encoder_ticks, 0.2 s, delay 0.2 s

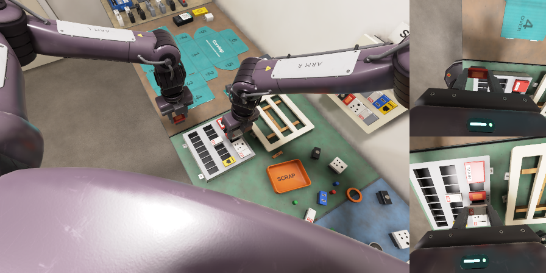R joints 97 -1 -129 81 -52 13 -51, 470 14 95, 0 0 -100, 71 -70 0, 44. L joints 89 47 -114 99 -65 -5 7, 462 230 110, 1 0 -100, 71 -71 1, 44. Torso joints 843. Base. Camera 118 21 714, 44 14 -89, 30 -95 0
3150,2032,576,2967,1459,2192,1467,44,3066,2577,749,3177,1304,1994,2124,44,843,0,0,2048

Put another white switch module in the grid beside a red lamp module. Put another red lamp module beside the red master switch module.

3149,2035,575,2969,1461,2190,1467,34,3065,2573,751,3176,1302,1994,2128,34,843,0,0,2048
